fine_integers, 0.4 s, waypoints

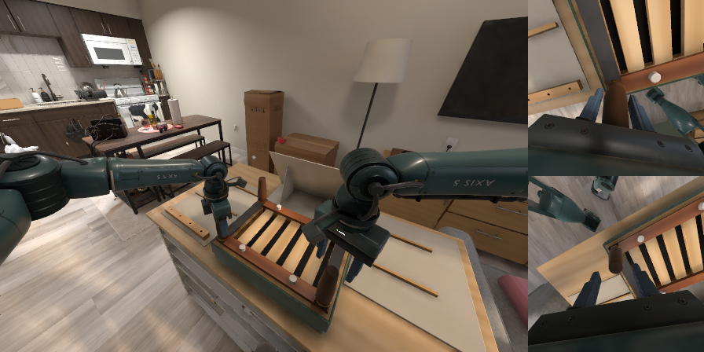R 335 -142 247, -1 0 -100, 75 66 0, 56. L 519 139 152, 0 1 -100, -90 -44 0, 45. Base. Camera 119 1 582, 86 1 -52, 1 -100 0
33530,-14209,24666,-12885,-28590,14,5555,51856,13874,15157,-26671,16543,90,4482,0,0,0

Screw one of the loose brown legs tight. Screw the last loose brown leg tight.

33428,-14164,18117,-12857,-28546,-17,5555,51867,13864,15132,-26659,16550,73,4482,-2,-4,0
